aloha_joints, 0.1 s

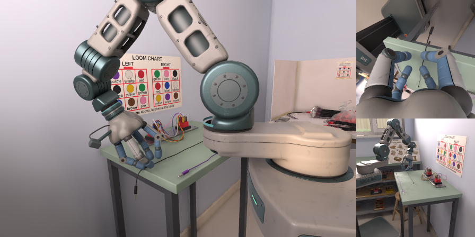R joints -1 1 26 116 22 65 54, 447 -62 883, -48 -16 -86, 33 -94 -1, 36, tips 0 -27 158, 29 0 158, 0 27 157, -27 0 157. Torso joints 578. Base. Camera 239 434 1120, 22 -95 -22, -98 -22 -4
[-0.023, 0.013, 0.457, 2.032, 0.378, 1.138, 0.934, 0.22, 0.000, -0.027, 0.158, 0.029, 0.000, 0.158, 0.000, 0.027, 0.157, -0.027, 0.000, 0.157, 0.578, 0.000, 0.000, 0.000]

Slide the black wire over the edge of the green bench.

[-0.062, -0.002, 0.443, 2.022, 0.408, 1.134, 0.971, 0.10, 0.000, -0.020, 0.156, 0.019, 0.000, 0.155, 0.000, 0.018, 0.154, -0.018, 0.000, 0.154, 0.578, 0.000, 0.000, 0.000]
